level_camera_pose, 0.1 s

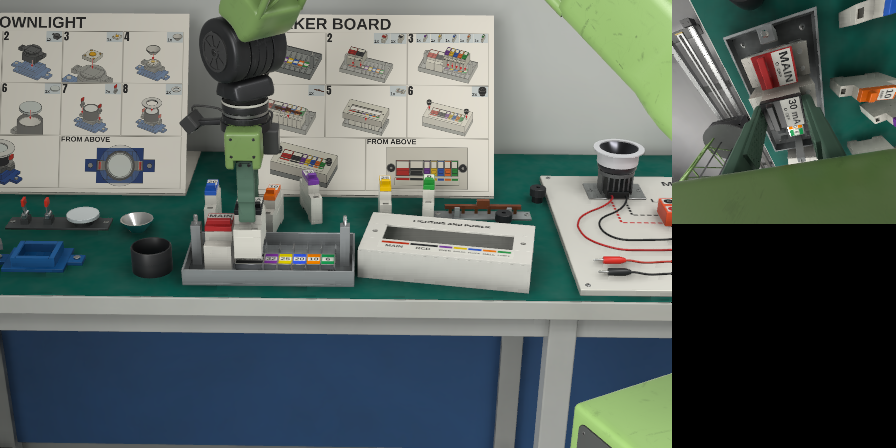R -123 665 1435, 0 100 0, 2 0 100, 44. Base. Camera 744, 0 43 90, 100 0 0
R469666609500600500502500600044 B500500500

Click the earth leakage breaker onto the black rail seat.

R469667609500600500502500600033
